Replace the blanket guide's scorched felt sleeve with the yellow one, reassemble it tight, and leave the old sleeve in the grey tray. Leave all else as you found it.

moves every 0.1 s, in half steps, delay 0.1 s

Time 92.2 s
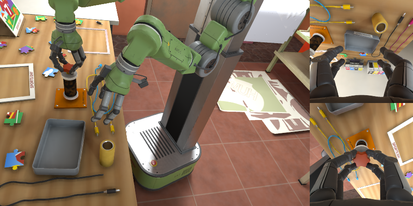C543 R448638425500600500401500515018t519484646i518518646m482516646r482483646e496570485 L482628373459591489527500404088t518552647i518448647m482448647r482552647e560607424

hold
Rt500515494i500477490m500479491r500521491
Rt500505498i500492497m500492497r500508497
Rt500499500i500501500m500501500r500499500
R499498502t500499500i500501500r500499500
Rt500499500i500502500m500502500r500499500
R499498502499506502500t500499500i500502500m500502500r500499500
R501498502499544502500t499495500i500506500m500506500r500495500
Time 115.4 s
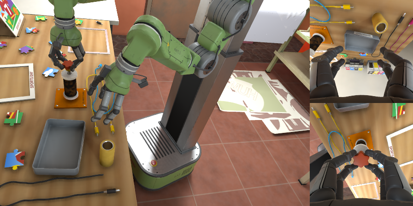C543 R447634425500600500400500504019t519482645i518517645m482515644r482485645e497568485 L482628373459591489527500404088t518552647i518448647m482448647r482552647e560608424

R485460523497508503500 L488498522501502496500
R470470548494516507500 L474498541501506490500
R455484573489524511500t499514494i500478490m500481491r500520491 L458496561502508486500
R443498588486528515500t499516493i500475488m500478490r500523489 L448496577503510482500
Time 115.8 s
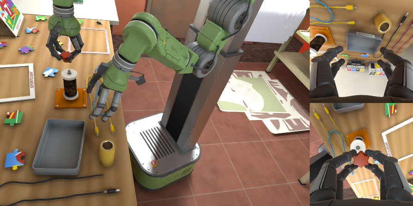C543 R443627431496600497401496512019t519482645i518517645m482515644r482485645e498569492 L479628378463592490525500403088t518552647i518448647m482448647r482552647e555607424

R439504595488532515500t499518492i500472486m500475488r500526487 L445496587503512480500
R439504593488532515500e514520556 L444496584503512480500e464488503
R440504591488532515500 L444498582505512481500e433472509
R440504591487532517500i500473486 L444500582506510479500e429468510
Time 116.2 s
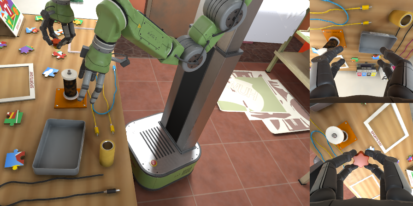C543 R428628453482598488408488537018t519482645i518516645m482514644r482485645e502574505 L466628398477597495516499401088t518552647i518448647m482448647r482552647e544603426

R440504591487532517500 L444502582506510479500e430464514
R442506590488530515500 L446506583503508480500e433462519
R451504574490526514500 L447510581503504482500e436462522
R464504556493520511500t499512495i500481492m500484493r500518492 L449514579502502484500e439462525
